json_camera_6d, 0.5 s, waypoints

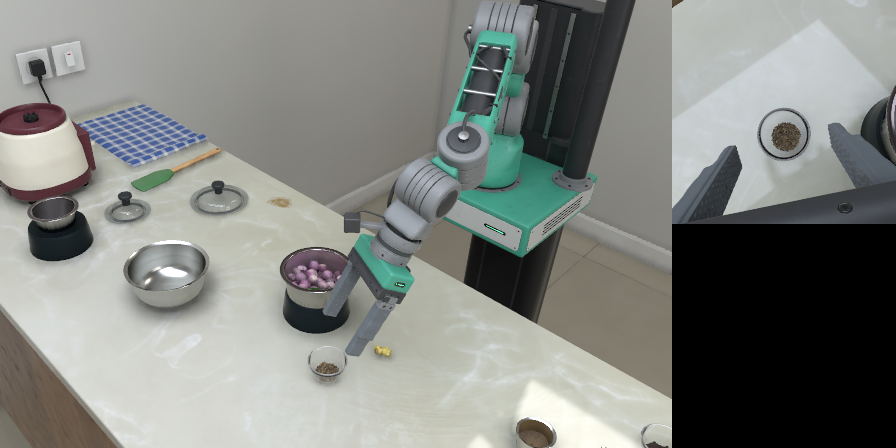R 12 165 1011, -46 82 34, -37 -53 77, 85. Camera 1655, 3 -83 -56
{"arm": {"position": [0.012, 0.165, 1.011], "rotation": [-0.804, -0.230, -0.548, -0.371, -0.527, 0.765], "gripper": 0.085}}

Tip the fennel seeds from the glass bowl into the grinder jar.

{"arm": {"position": [0.007, 0.179, 1.018], "rotation": [-0.802, -0.238, -0.548, -0.369, -0.524, 0.768], "gripper": 0.085}}
